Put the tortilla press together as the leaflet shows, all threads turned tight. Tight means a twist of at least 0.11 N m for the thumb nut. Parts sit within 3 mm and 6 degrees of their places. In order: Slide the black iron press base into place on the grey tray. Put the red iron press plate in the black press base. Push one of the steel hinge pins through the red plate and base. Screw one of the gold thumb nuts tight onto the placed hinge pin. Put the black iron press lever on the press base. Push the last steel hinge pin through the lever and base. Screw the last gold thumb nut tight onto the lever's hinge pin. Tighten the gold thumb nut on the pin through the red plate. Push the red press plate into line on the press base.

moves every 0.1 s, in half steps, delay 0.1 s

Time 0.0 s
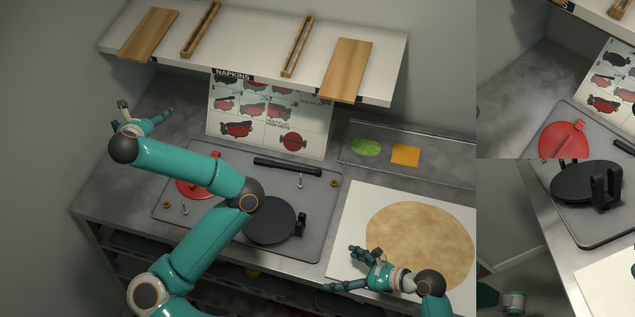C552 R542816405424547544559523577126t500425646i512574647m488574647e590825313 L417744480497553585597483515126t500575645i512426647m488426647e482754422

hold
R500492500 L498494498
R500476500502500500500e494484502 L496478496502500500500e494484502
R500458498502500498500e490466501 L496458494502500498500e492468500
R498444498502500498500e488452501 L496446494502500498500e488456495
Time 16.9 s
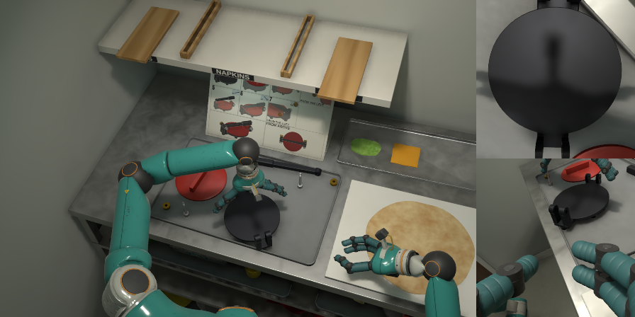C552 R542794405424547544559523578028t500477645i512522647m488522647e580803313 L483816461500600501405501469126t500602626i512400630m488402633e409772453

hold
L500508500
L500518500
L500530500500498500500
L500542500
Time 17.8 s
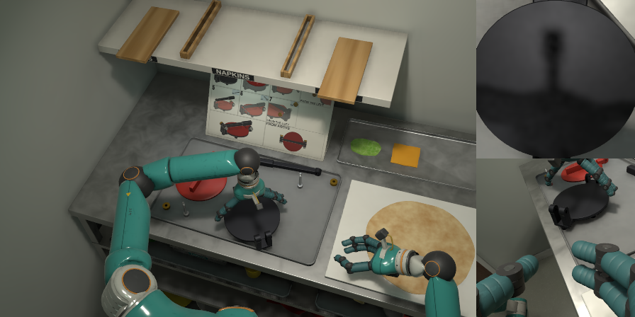C552 R542794405424547544559523578028t500477645i512522647m488522647e580803313 L483830461500600501405500468126t500602626i512400630m488402633e409779452

L500536500e498508498
L500528500
L500520500
L500510500
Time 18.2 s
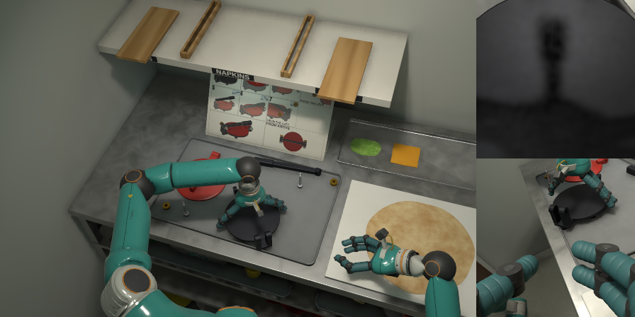C552 R542794405424547544559523578028t500477645i512522647m488522647e580803313 L483837461500600501405500467126t500602626i512400630m488402633e408781452

L500504500
Lm500498497
Lm500497496
Lt500495504i500505503m500495495
Lt500488510i500513508m500496495
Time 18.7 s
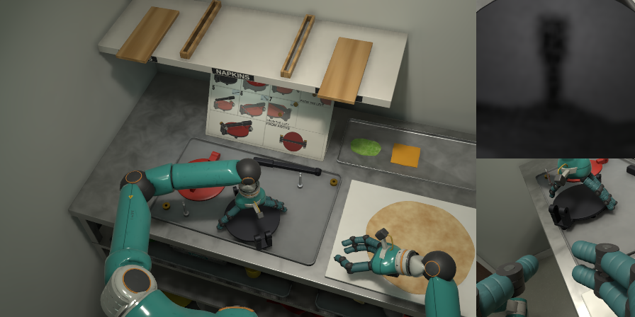C552 R542794405424547544559523578028t500477645i512522647m488522647e580803313 L484838461500600501405501468126t500602626i512400630m488402633e408781452

Lt500488510i500513508
Lt500487510i500511508
Lt500498501i500500499m500500499
Lt500498501i500502501m500501500
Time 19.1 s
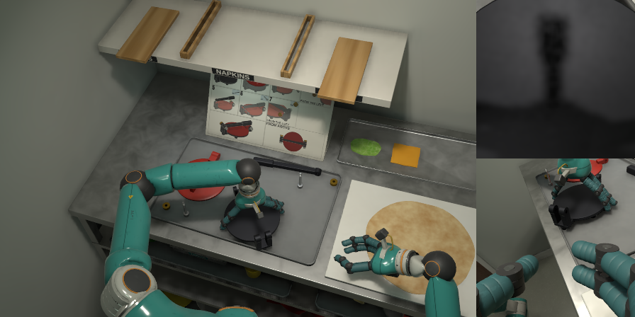C552 R542794405424547544559523578028t500477645i512522647m488522647e580803313 L483838461500600501405500467126t500593634i512408636m488401633e408781452

Lt500496502i500506502m500504501
Li500505503m500501500
Lm500501498
Li500505503m500498498
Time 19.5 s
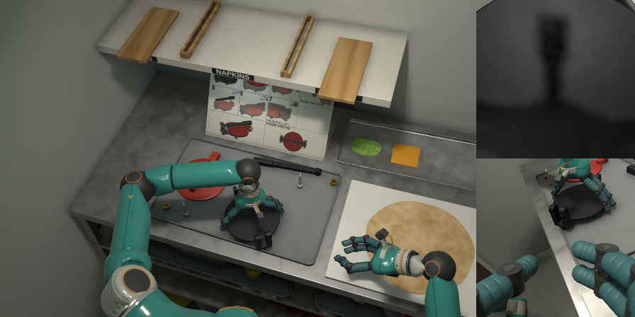C552 R542794405424547544559523578028t500477645i512522647m488522647e580803313 L483838461500600501405500467126t500593634i512409635m488404634e408781452

Lm500501501
Lt500494504i500508505m500503502
hold
Lt500493504i500509505m500504502
L500500500500502500500t500492505i500510505
Lt500491506i500511506m500503502
L500500504500510500500t500490506i500511506m500504502
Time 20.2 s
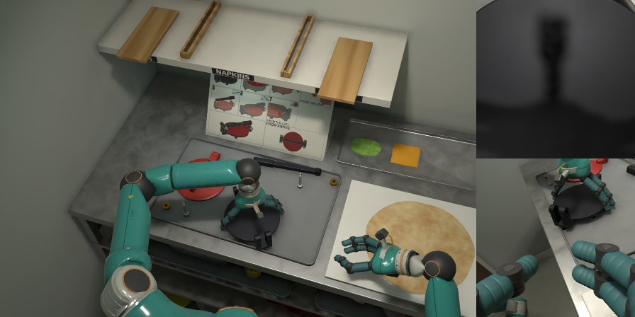C552 R542794405424547544559523578028t500477645i512522647m488522647e580803313 L483838461500600501405501468126t500592634i512410636m488407635e408781452

L498500508500518500500t500489506i500512506
L497502514500528500500t500488507i500513507m500505503
L497502516500538498500t500486508i500516508m500506503
L497502516500544498500t500486508i500517509m500506503
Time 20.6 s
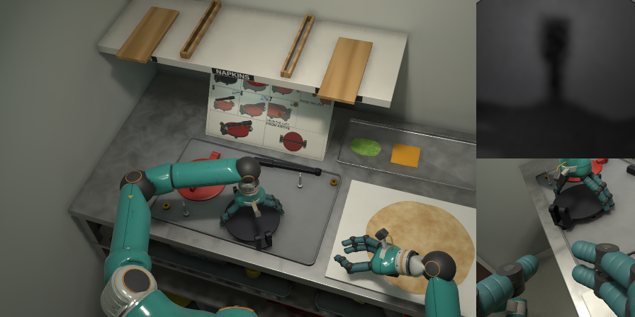C552 R542794405424547544559523578028t500477645i512522647m488522647e580803313 L483838463500600501402500482126t500591635i512410636m488409636e408781452

L495502518500548500500t500485508i500519509m500506503
L495504516500550500500t500486507i500521510
L493504512500552500500t500487506i500524511
L490504509500548500500i500526512m500504502
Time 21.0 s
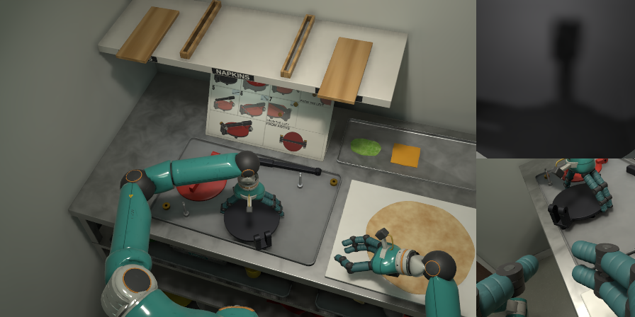C552 R542795405424547544559523578028t500477645i512522647m488522647e580803313 L483837468501600501401501514126t500584639i512408635m488413638e409780452

L488506507500542500500t500491504i500529512m500504502
L488506503500532502500i500528512m500507503
L488506501500524504500i500528511
Lt500494502i500527511m500506503
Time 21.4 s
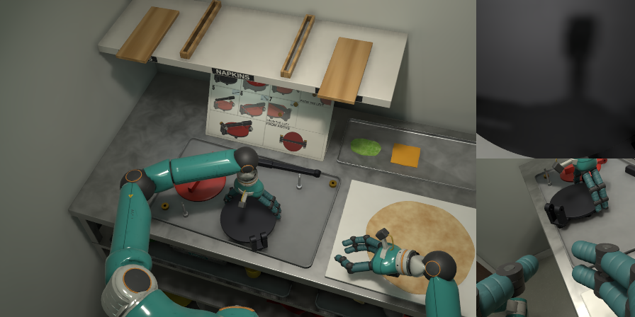C552 R542795405424547544559523578028t500477645i512522647m488522647e580803313 L483837471502600501407501536126t500578642i512412637m488419641e409780452

Lt500491504i500531512m500508503
Lt500486506i500537514m500512505
Lt500493504i500528513m500505503
Lt500497502i500519509m500501501
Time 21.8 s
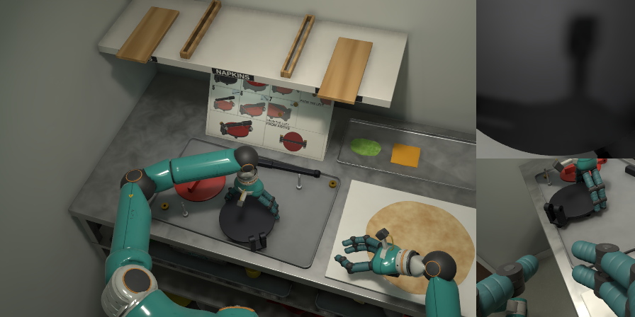C552 R542795405424547544559523578028t500477645i512522647m488522647e580803313 L483837471502600501407502537126t500577643i512414639m488426644e409780452

Lt500499500i500506502m500499499
Lt500500499i500500499m500499499
Lt500502498i500499498m500498499
L490506497500506502500t500504497i500499498m500498500
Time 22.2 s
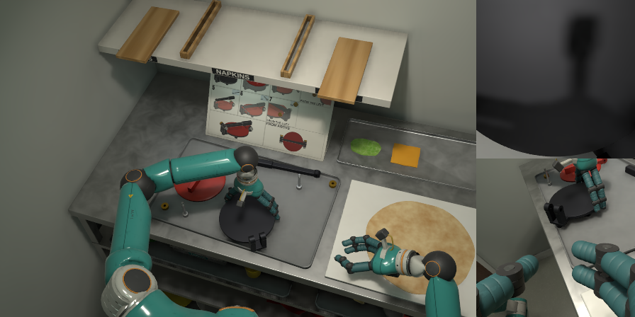C552 R542795405424547544559523578028t500477645i512522647m488522647e580803313 L482837471501600500408501538126t500578642i512409636m488422642e408780452

Lt500505497i500499499m500498501
Lt500516489i500491494m500486491
Lt500519487i500490494m500475482
Lt500517488i500489493m500473479
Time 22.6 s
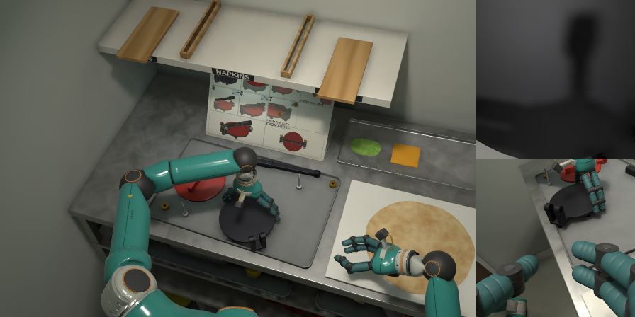C552 R542794405424547544559523578028t500477645i512522647m488522647e580803313 L482838471501600500408500540126t500587636i512403632m488413638e408780452

Lt500510492i500494495m500486490
Lt500505496i500500499m500498498
Li500502502
Lm500500499
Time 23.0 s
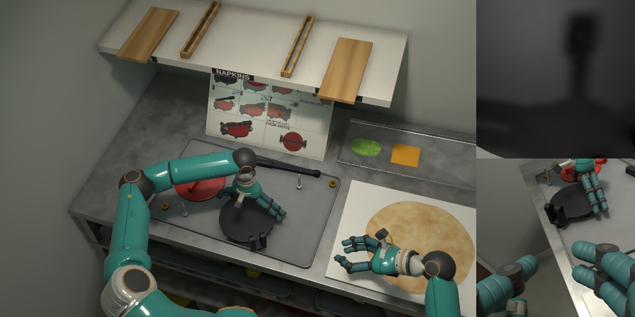C552 R542794405424547544559523578028t500477645i512522647m488522647e580803313 L481838470500600501409500541126t500601626i512398629m488397629e408780452

L500496500
L502490500i500501500
L502478500
L500470500
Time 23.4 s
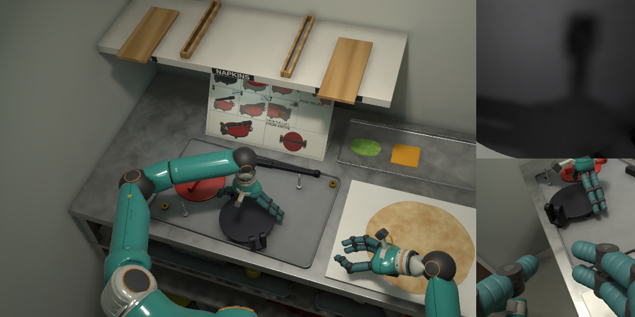C552 R542794405424547544559523578028t500477645i512522647m488522647e580803313 L482836470501600501409500541126t500602626i512398629m488399631e408779452

L498456500
L500446500
L502438500
L500438500e504466502
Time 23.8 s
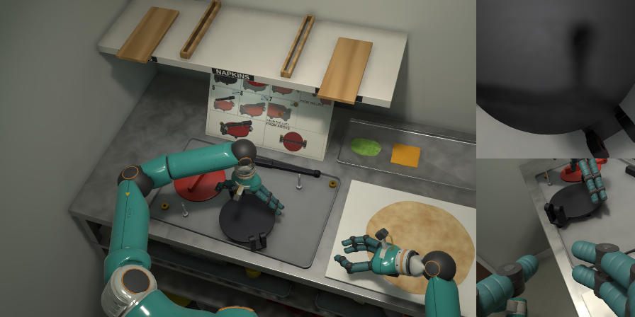C552 R542794405424547544559523578028t500477645i512522647m488522647e580803313 L481825470501600501409500541126t500602626i512399630m488399631e408774452

L500450500
L500468500
L500486500
hold
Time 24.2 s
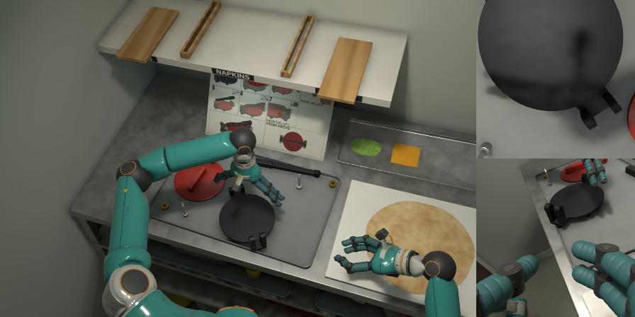C552 R542794405424547544559523578028t500477645i512522647m488522647e580803313 L481816470501600501409500540126t500602626i512399630m488399631e409770453

hold
L500500496500494500500
L498500492500484500500
L497502484500470502500
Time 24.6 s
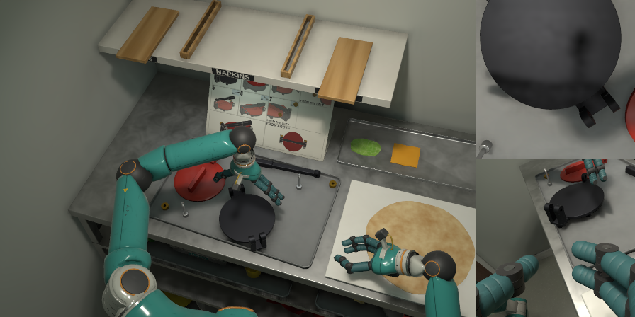C552 R542794405424547544559523578028t500477645i512522647m488522647e580803313 L481816470501600500407500537126t500602626i512399630m488399631e408770452

L497502478500458502500
L495502474500448500500
L494500472500442500500
L494500472500446500500
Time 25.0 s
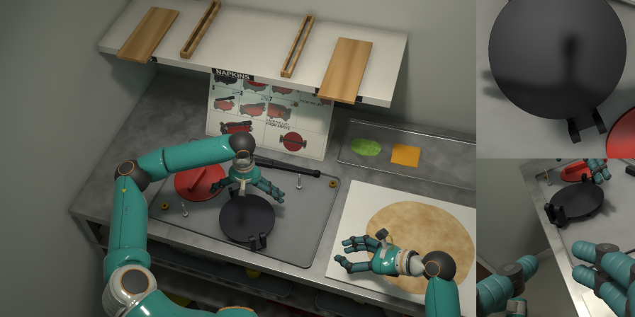C552 R542794405424547544559523578028t500477645i512522647m488522647e580803313 L480816465500600501400500504126t500602626i512399630m488399631e406770452

L497500476500454502500
L497502482498466502500
L499502488498478500500
hold
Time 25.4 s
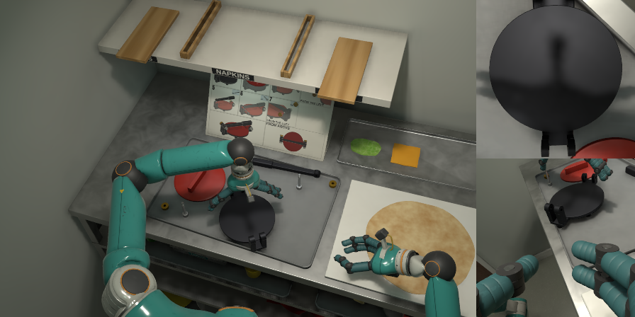C552 R542794405424547544559523578028t500477645i512522647m488522647e580803313 L480816460500600500404500473126t500602626i512399630m488399631e406771452

L500500498500498500500
hold
hold
L500508502
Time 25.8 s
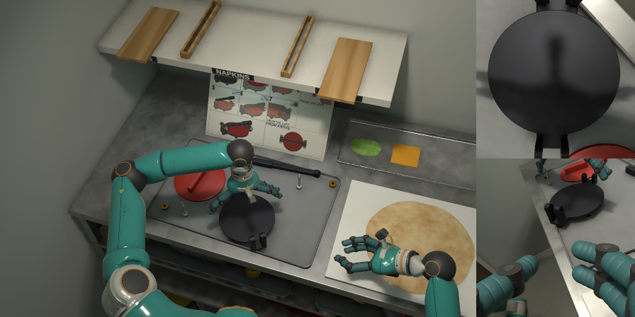C552 R542794405424547544559523578028t500477645i512522647m488522647e580803313 L480816460500600500405500470126t500602626i512399630m488399631e405771452

L500518502500498500500
L500532502
L500542502500498500500
L500548502
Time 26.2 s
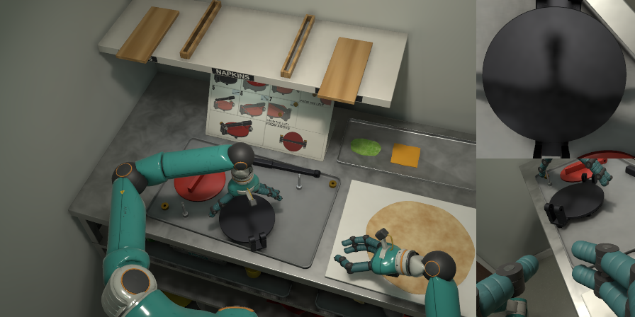C552 R542794405424547544559523578028t500477645i512522647m488522647e580803313 L480823460500600500405500469126t500602626i512399630m488399631e405774452

L500550502e496514498
L500548502502498500500
L498544500
L498538500
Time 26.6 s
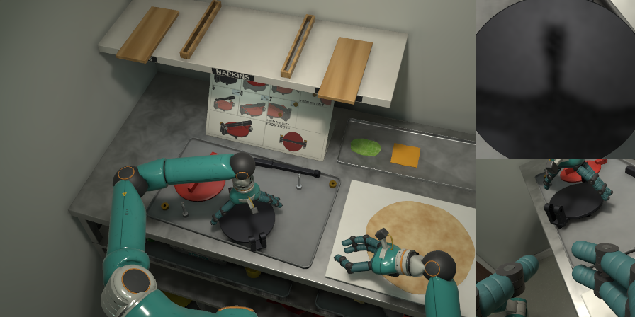C552 R542794405424547544559523578028t500477645i512522647m488522647e580803313 L479833461500600501405500468126t500602626i512399630m488399631e405777452

L500528500
L500518500
L500512500
hold
